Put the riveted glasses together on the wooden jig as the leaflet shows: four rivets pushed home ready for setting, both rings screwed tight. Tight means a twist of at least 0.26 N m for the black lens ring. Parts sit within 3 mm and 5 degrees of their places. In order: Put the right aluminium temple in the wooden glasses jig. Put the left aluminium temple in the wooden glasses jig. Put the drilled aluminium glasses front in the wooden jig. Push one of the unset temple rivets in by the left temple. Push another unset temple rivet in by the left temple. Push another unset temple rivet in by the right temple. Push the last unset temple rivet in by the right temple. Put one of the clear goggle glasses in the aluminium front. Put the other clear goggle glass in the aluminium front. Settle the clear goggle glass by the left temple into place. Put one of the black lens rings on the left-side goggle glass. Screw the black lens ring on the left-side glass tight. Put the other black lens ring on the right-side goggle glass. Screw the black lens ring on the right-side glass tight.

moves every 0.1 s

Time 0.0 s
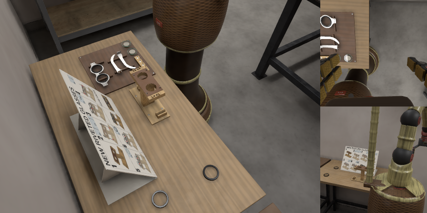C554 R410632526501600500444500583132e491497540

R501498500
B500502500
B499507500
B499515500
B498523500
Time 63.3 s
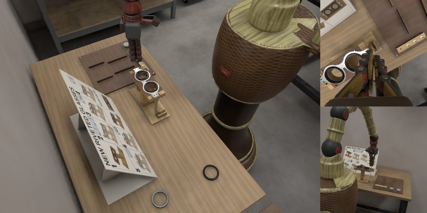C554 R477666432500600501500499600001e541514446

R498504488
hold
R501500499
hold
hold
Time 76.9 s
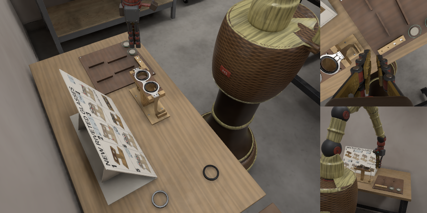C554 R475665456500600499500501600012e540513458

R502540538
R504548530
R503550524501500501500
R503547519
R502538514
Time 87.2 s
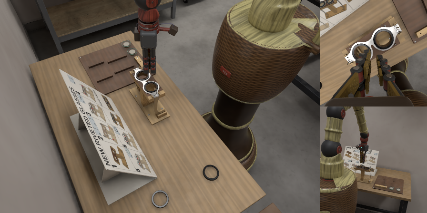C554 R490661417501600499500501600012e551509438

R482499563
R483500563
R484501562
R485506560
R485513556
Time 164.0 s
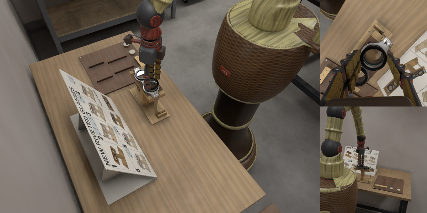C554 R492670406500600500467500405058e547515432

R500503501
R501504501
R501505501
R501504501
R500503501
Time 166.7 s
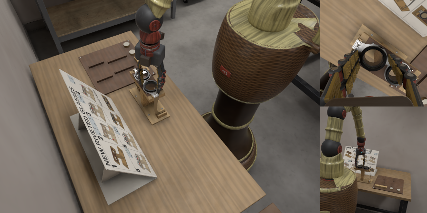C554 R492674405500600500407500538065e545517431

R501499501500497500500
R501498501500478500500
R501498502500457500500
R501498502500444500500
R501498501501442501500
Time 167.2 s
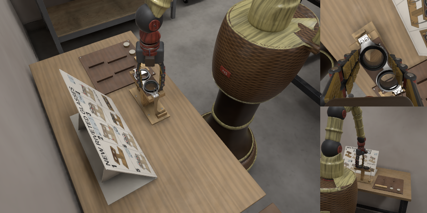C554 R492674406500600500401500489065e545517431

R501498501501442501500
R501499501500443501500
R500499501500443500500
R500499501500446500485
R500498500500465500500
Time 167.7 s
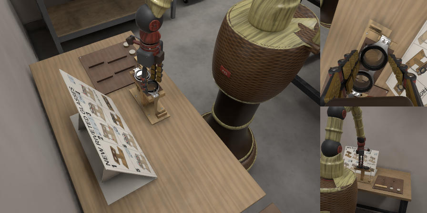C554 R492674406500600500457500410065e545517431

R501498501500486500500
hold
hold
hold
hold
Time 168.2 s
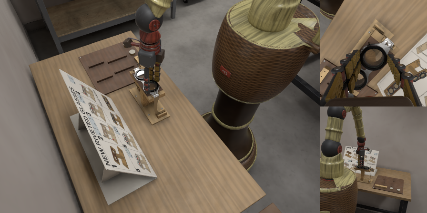C554 R492673406500600500468500405058e545517431

hold
R501499501500504500500
R501499501500523500500
R501499501500544500500
R501499501500555500500
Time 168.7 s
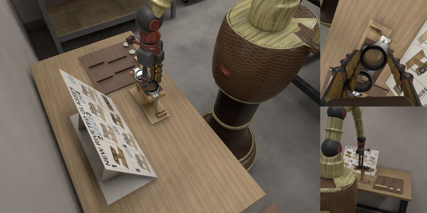C554 R492673406500600500441500419058e545517431

R501499500500557500500
R501499500499557500500
R501499501499558500500
R501499501499558500500
R501499501499554500510
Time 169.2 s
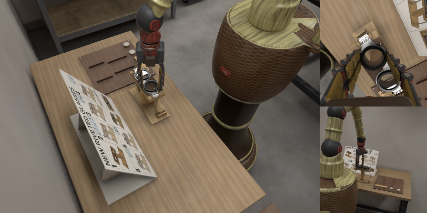C554 R492673406500600500400500508058e546517431

R500499501500535500507
R500499500500514500500
hold
hold
hold
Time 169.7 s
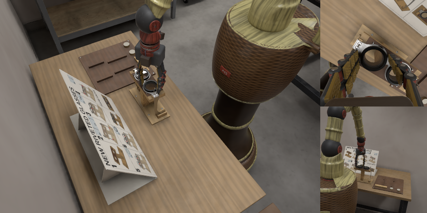C554 R492674405500600500408500538065e545517431

R501498502500496500500
R501498502500477500500
R501498501500457500500
R501499501500445500500
R500499501500443501500
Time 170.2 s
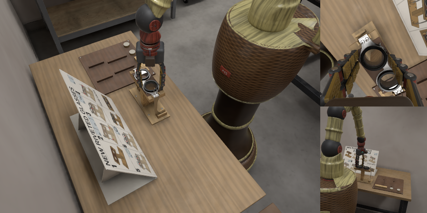C554 R492674406500600500401500489065e545517431

R500499501500442501500
R501498501501442500500
R501498501501442500500
R501498500500446500485
R501498501500466500500
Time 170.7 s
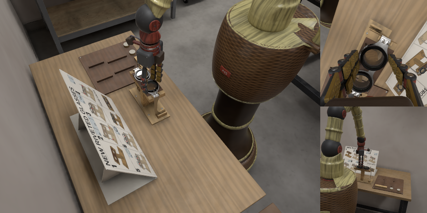C554 R492674406500600500457500410065e545517431

R501498501500486500500
hold
hold
hold
hold
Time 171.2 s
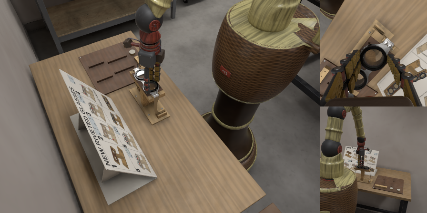C554 R492673406500600500468500405058e545517431

hold
R500499501500504500500
R500499501500523500500
R501499501499544500500
R501499501499555500500
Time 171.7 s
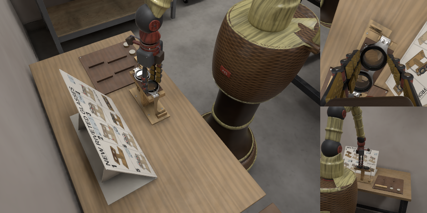C554 R492673406500600500441500419058e545517431

R501499501499557500500
R501499501500558500500
R501499501499558500500
R501499501499558500500
R501499501499554500510
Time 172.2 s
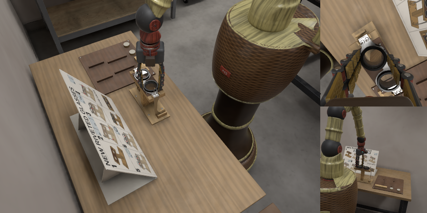C554 R492673406500600500400500508058e546517431

R501499501500535500507
R501499501500514500500
hold
hold
hold
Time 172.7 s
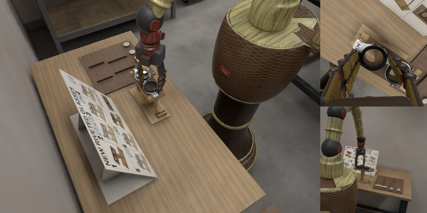C554 R492674406500600500408500538065e546517431

R500498501500496500500
R500498501500477500500
R500498501500456500500
R501499501500445500500
R501499501500443501500
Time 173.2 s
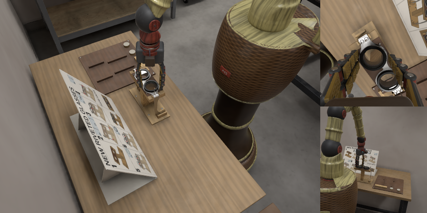C554 R492674406500600500401500489065e545517431

R501499501500442501500
R501498501501442501500
R500498501501443500500
R500498500500446500485
R500499501500465500500
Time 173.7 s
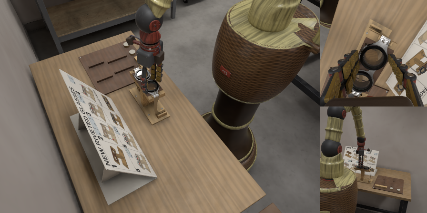C554 R492674406500600500457500410065e545518431

R501498501500486500500
hold
hold
R501499501
hold
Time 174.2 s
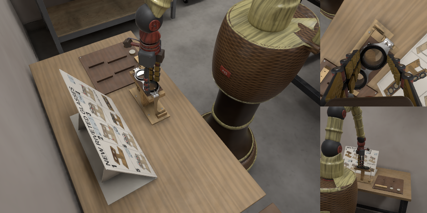C554 R492673406500600500468500405058e545517431

hold
hold
hold
R501499501500504500500
R501499501500523500500
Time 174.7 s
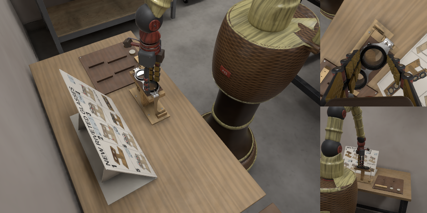C554 R492673406500600500466500406058e545517431

R501499501500544500500
R501499501499555500500
R501499501499557500500
R501499501499557500500
R501499500499558500500
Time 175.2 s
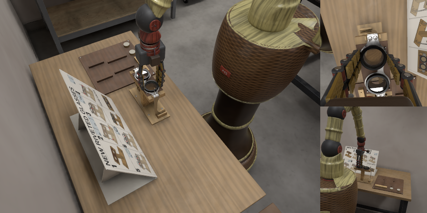C554 R492673406500600500405500467057e546517431

R501499500499558500500
R501499501499554500500
R500499501499535500500
hold
R500499501500502500500
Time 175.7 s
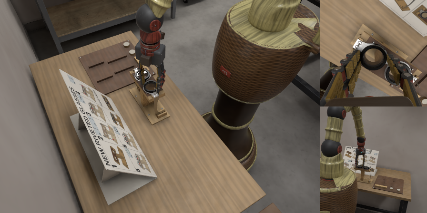C554 R492673406500600500408500538057e546517431

hold
hold
R500499501500500500510
R500499501500500500507
hold
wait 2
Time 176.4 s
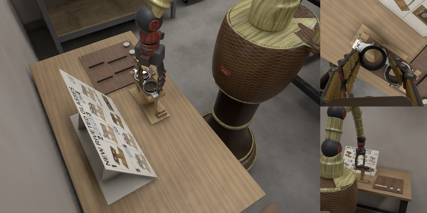C554 R492674406500600500407500538065e545518431

hold
R502498501500497500500
R502498501500478500500
R501498501500456501500
R500499501500444501500
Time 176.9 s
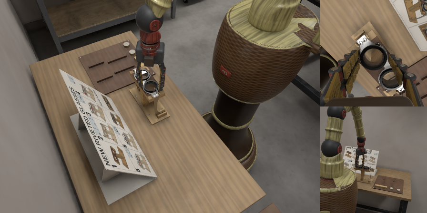C554 R492673406500600500400500499065e546517431

R500499501500443500500
R501499501501443500500
R501498501501442500500
R501498501500442500500
R500498501500446500486
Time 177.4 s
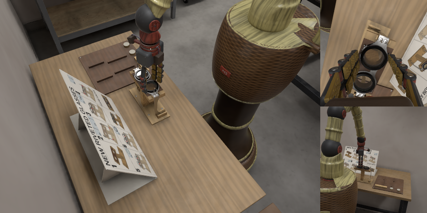C554 R492673406500600500449500414065e545517431

R501499501500465501500
hold
hold
hold
hold
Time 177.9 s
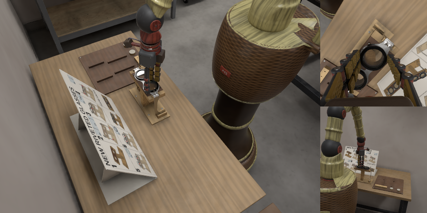C554 R492674406500600500468500405058e546517431

hold
hold
R501498501500504500492
R501499501499523500500
R501499501499543500500
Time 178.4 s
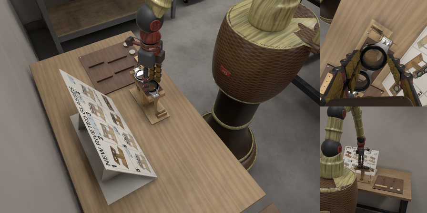C554 R492674406500600500449500414058e546517431

R501499501499555499500
R501499501499557499500
R500499501499558500500
R501499501499558500500
R501499501500558500500
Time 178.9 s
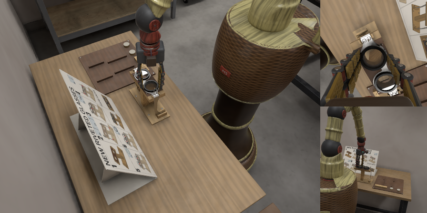C554 R492673406500600500400500498058e546517431

R501499501500554500510
R501499500500535500507
hold
hold
hold
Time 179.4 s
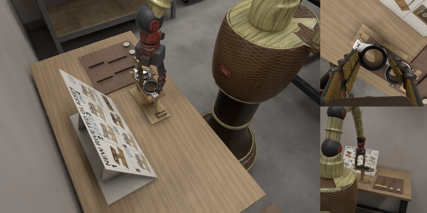C554 R492674405500600500408500538065e546518431

hold
R500498501500496500500
R500498501500477500500
R500498501500457500500
R501499502500445501500
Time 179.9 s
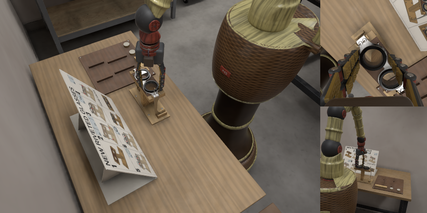C554 R492674405500600500400500499065e545518431

R501499501500443501500
R501498501500442500500
R501498501500442500500
R500498501500442501500
R501499501500446501485
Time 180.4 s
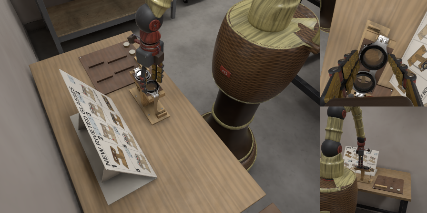C554 R492674406500600500449500414065e546517431

R501499501501465500500
hold
R500498500500498500500
hold
R501498501
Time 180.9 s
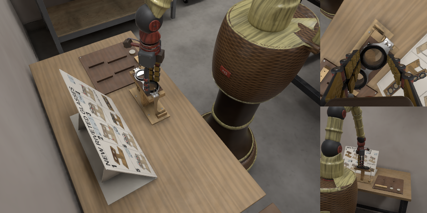C554 R492673405500600500468500405059e546518431

hold
hold
hold
hold
R501499501500504500500
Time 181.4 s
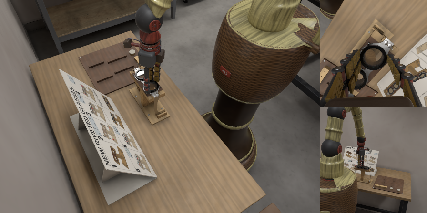C554 R492673405500600500468500405058e546517431

R501499501500523500500
R501499501499544500500
R501499501499555500500
R501499501499557500500
R501499501499558500500
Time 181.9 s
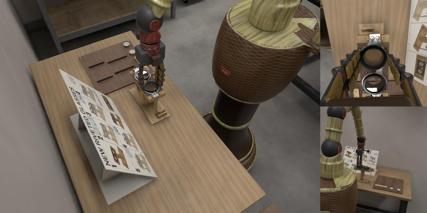C554 R492673406500600500409500458058e546517431

R501499501499558500500
R501499501500558500500
R500499501500554500500
R500499501500535500500
R500499501499515500500
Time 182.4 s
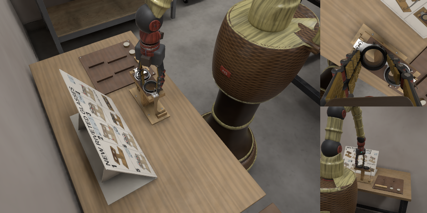C554 R492673405500600500407500536058e546518431

hold
R501499501500502500500
hold
hold
R501499501500502501510
R501499501500502501508
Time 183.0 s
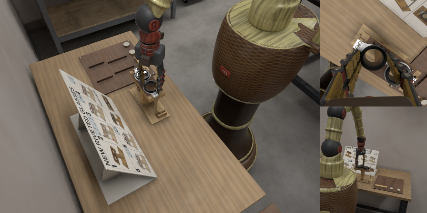C554 R492673405500600500407500537058e546517431

hold
hold
hold
hold
R500498501
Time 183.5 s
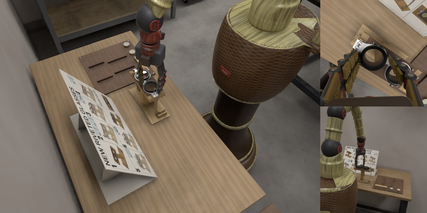C554 R492674405500600500408500538066e546517431

R500495501
R501490501
R503482502
R506475504500500500540
R512467508500500500540
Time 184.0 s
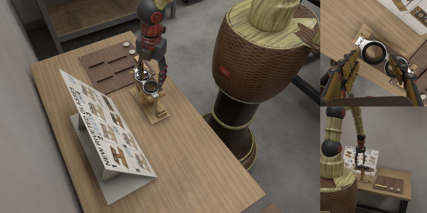C554 R493666406499600500408500538066e550513433

R520464512500500500540
R525463515500500499540
R526466515500500499540
R522472513500500499540
R517479510501500499540
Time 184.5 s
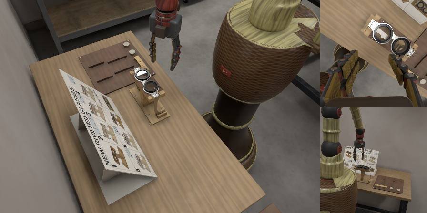C554 R505650413499600499408500538067e566502441

R511486507501500499540
R507491504500500499540
R504495503
hold
hold
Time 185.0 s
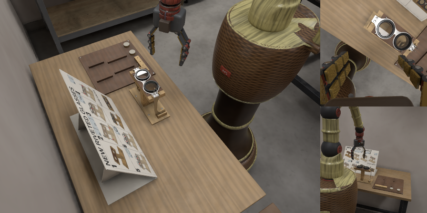C554 R507647414500600500408500538108e570499443

hold
hold
Re493495495
hold
hold
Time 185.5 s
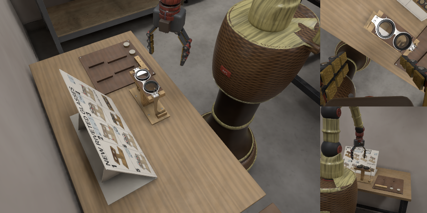C554 R507647414500600500408500538110e569498443

hold
R501498501
hold
hold
hold
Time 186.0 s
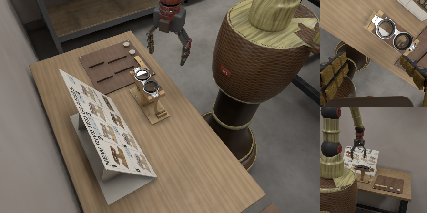C554 R507647414500600500408500538110e569498443

hold
hold
hold
hold
hold
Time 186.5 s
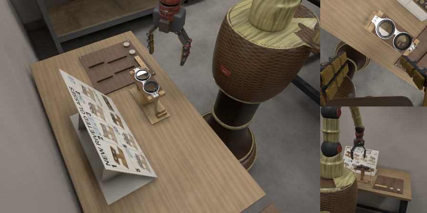C554 R507647414500600500408500538110e569498443

done
